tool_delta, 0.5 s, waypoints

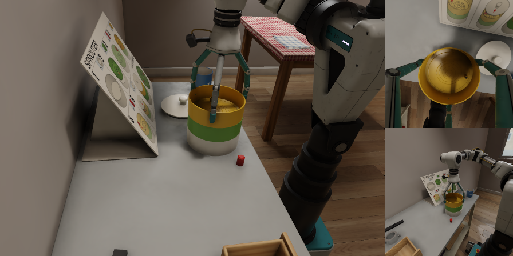R 85 361 624, 0 100 0, 19 0 98, 143, tips 0 -77 200, 67 40 200, -68 40 200. Camera 1336, 4 58 81, 100 -6 0

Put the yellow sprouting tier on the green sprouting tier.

R499500501500500500511t500492500i506503500m494503500
